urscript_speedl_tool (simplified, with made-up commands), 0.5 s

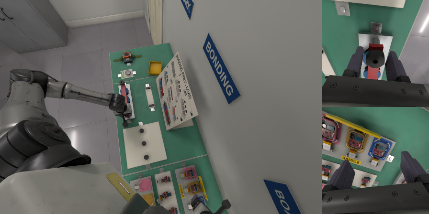R 200 728 -229, 16 98 9, 71 -5 -70, 94. L -223 766 253, -1 100 0, -99 -1 -13, 46. Base. Head 41 69. Camera 844, 0 93 36, 100 0 0

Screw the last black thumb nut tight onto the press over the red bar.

right: speedl(in_tool([0.000, 0.000, 0.000, 0.00, 0.00, 0.00]), a=5)
right: rq_move(0)
left: speedl(in_tool([-0.001, 0.000, 0.000, 0.00, 0.01, -2.01]), a=5)
left: rq_move(129)
set_base([0.000, 0.000, 0.000])
set_head([0.00, 0.00])
